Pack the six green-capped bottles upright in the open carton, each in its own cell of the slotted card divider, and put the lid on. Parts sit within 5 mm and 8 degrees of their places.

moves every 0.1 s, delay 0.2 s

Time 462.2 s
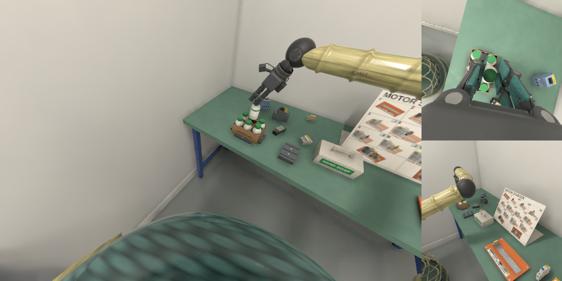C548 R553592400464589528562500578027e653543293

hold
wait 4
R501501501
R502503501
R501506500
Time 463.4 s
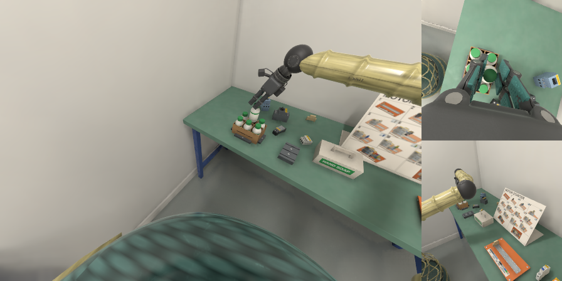C548 R554597401464589528562500578027e653545294

R501517500
R500518500
R500519499
R500518499
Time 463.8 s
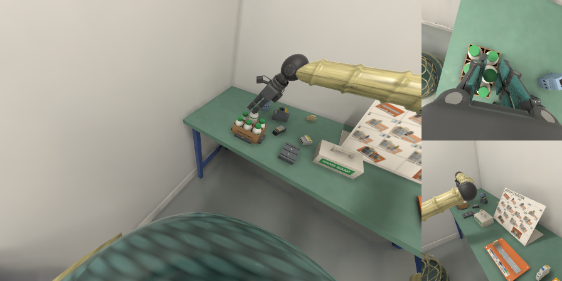C548 R554604401464589528562500578027e654548294

R499517500
R499513500e501509502
R500509500
hold
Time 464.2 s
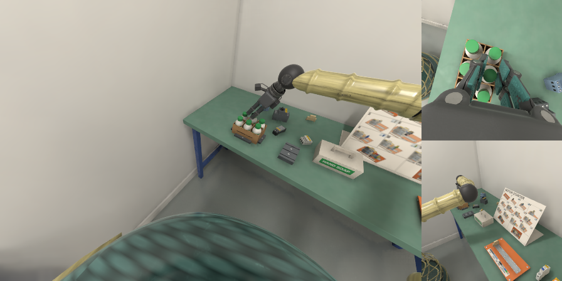C548 R554613401464589528562500578027e654551295

hold
hold
R499500500500500500510
R499500499500500500508
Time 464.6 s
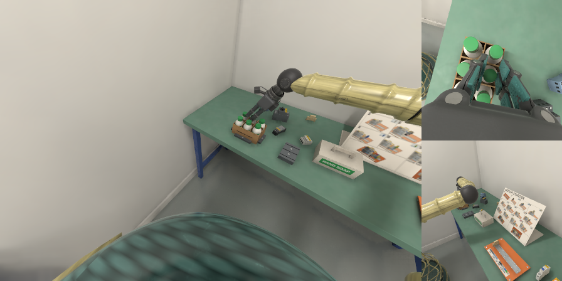C548 R554615401464589528562500578027e654553295

hold
R500499500
R500498500
R500490500
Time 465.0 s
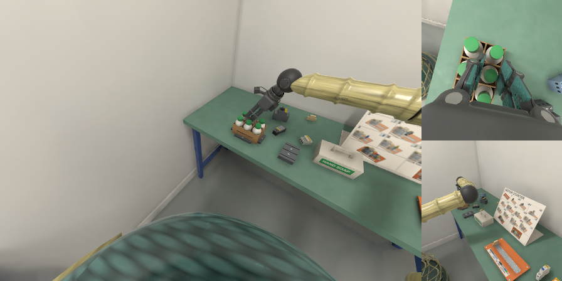C548 R554615401464589528562500578035e654553295

R503482498
R514477491
R526478484
R536485477500499500500
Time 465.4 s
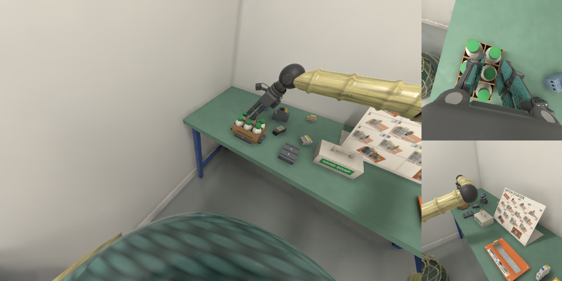C548 R555610400464589528562500578035e655551294

R542492474499499499500
R544498472499499499500
R545500472499499499500
R545500472499499499500e522512459
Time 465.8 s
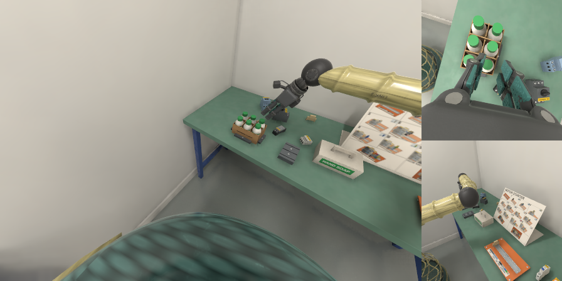C548 R572604390465589528561500579035e664550280

R544500472499498499500
R544500472
R545500472499499499500
R544500472499499499500
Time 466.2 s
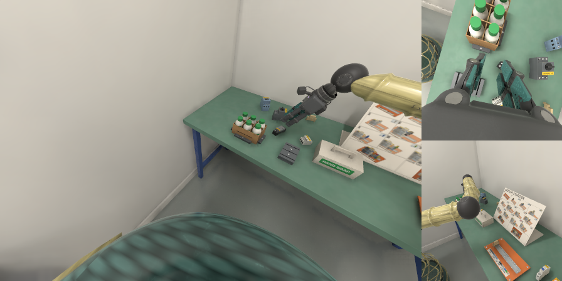C548 R589604379465590527560500580035e674555262

R544500473499499499500
R545500473499499499500
R545500472499499499500
R544500472498499499500e507513462
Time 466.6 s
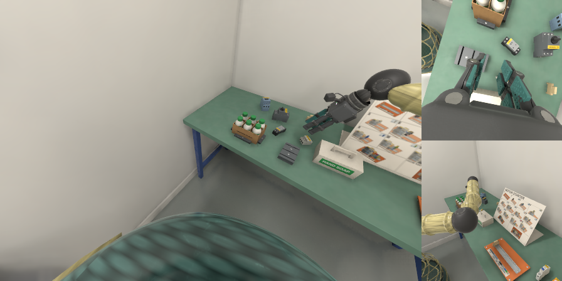C548 R612604365465590526559499581035e680559243

R544500473499499499500
R544503473499499499500
R541506474499499499500
R531513480
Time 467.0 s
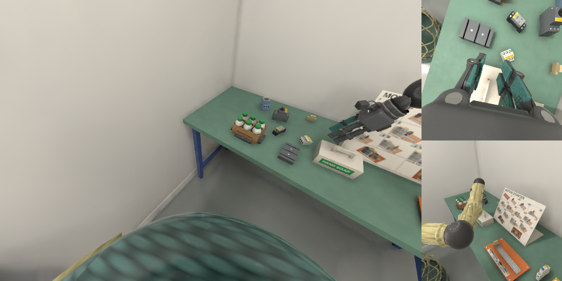C548 R632605353466591524557500582035e683564225

R519517488
R508516495
R502511499
R499505501
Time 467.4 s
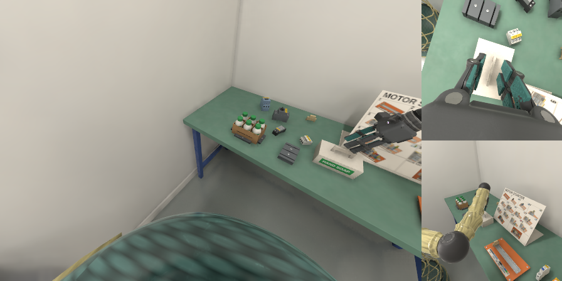C548 R644611345466591524557500582035e684568214

hold
R499499500
hold
hold
hold
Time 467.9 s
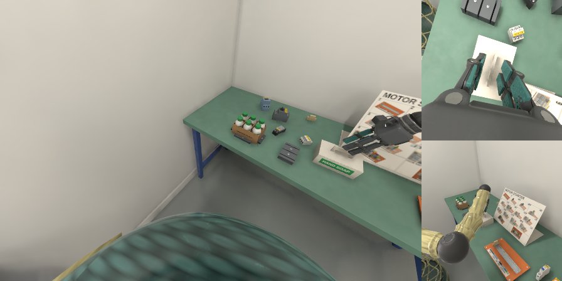C548 R644613345466591523557500582035e684569213

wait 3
R499500501
hold
R499499500
hold
R500503501
R501510503
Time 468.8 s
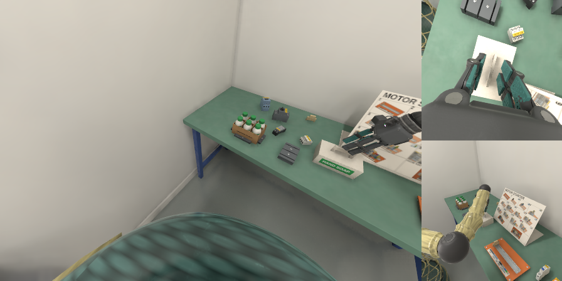C548 R644613345466591523557500582035e684569214

R501515503
R500517501
R499515500
R499510500
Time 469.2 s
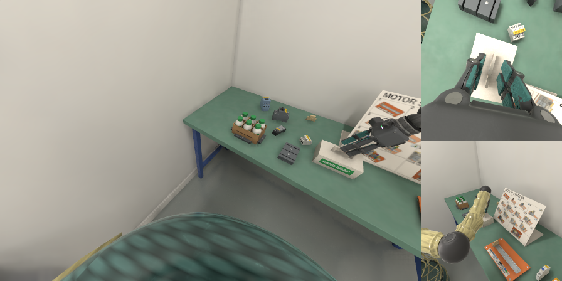C548 R645617346466591523557500582035e684569214

R500505500
hold
R499500500
R499499500500500500465
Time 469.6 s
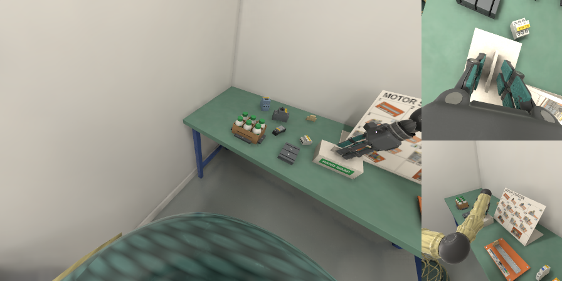C548 R645622346466591523557500582035e684570214

hold
hold
hold
R499498501
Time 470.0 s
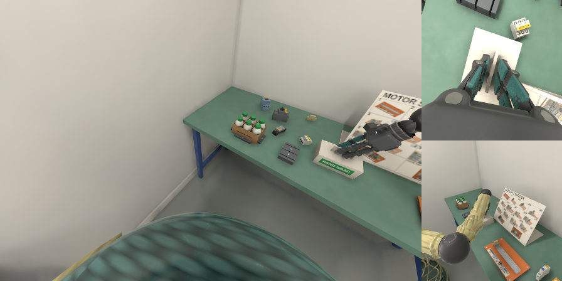C548 R645622346466591523557500582021e684570214

R499490501
R499478500
R499463500
R498453500e499491505
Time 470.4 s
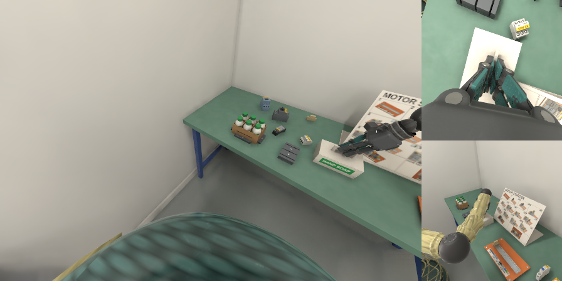C548 R645620346466591523557500582005e684570214

R494448503e499489508
R487449506501500500500e499488510
R475457512
R463469518501501500500
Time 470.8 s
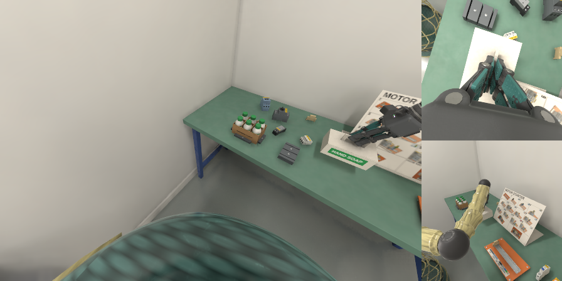C548 R644604346466591523557500582005e683566216

R455483523501501500500
R452493524502501500500
R451498524
R450499524502500500500
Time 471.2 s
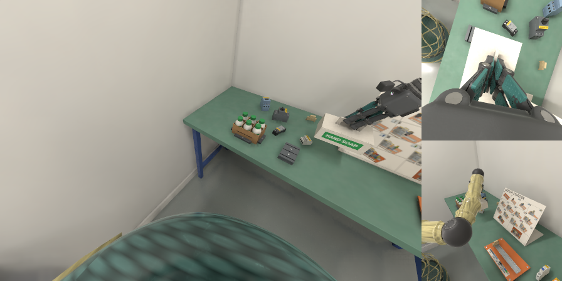C548 R629587354467591525558498582005e682559226

R450500524502500500500e492490536
R450500524502501500500e491491536
R450500524502501501500
R450499524
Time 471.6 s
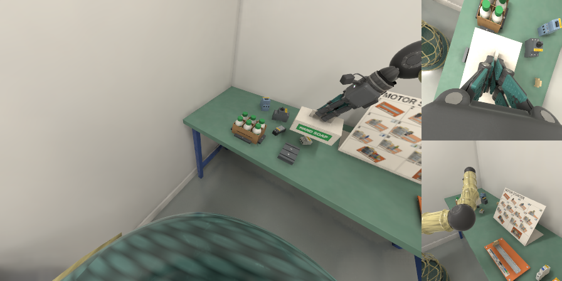C548 R610586363467591527558496581005e679553242

R451499524502501500500
R451500524
R450500524502501500500
R451501524e479491540
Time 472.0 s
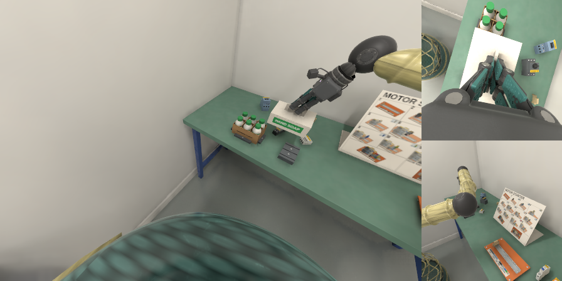C548 R586586375468590530559495580005e672546259

R451502524502501501500
R453505523
R463512518502500500500
R476519512
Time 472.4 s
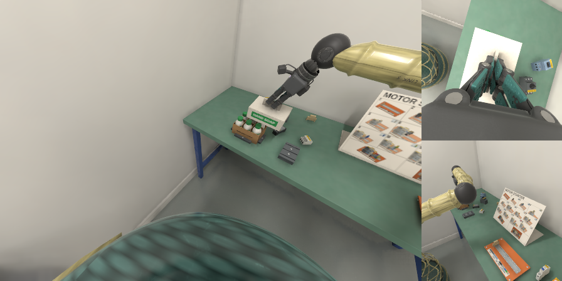C548 R564586385468589532560493580005e663541277

R490526506
R498529502
R500523500
R500514499
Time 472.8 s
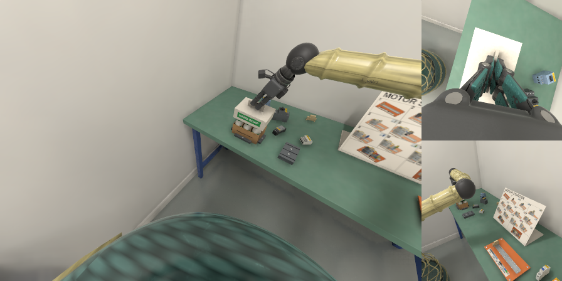C548 R552594391468589533560492579005e656541288

R500505499
hold
hold
hold
